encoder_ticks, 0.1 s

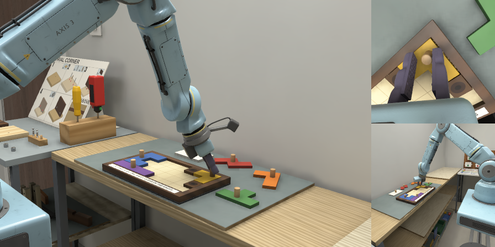R joints 17 47 14 109 90 -21 115, 623 -96 54, 40 -21 -89, -46 -89 0, 23. Torso joints 538. Base. Camera -116 -781 413, 66 71 -23, 73 -68 1
2236,2580,2204,3292,3072,1809,3354,23,538,0,0,2048

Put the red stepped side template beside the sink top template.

2242,2545,2215,3286,3184,1807,3231,23,538,0,0,2048
